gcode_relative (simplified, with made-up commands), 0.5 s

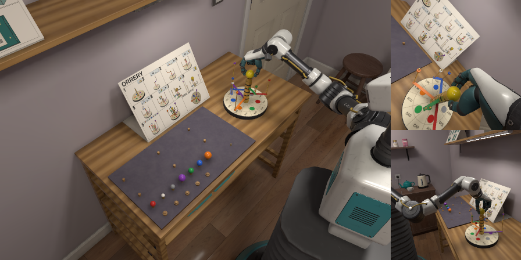R 513 -556 997, -1 0 -100, 100 3 -1, 33, tips 14 22 124, 24 70 126, 6 70 124, -10 40 61, -21 39 56. Base. Camera 185 590 1902, 32 -59 -75, -88 -48 0

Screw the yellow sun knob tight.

G91 G1 X-0.5 Y0.0 Z-0.9 A-0.3 B0.0 C-53.1 S18.5
M100 (thumb) 0.0 -4.8 1.4
M100 (index) 0.0 3.2 0.2
M100 (middle) 0.1 2.4 1.2
M100 (ring) 0.2 0.8 -3.7
M100 (little) -1.1 1.0 -2.4
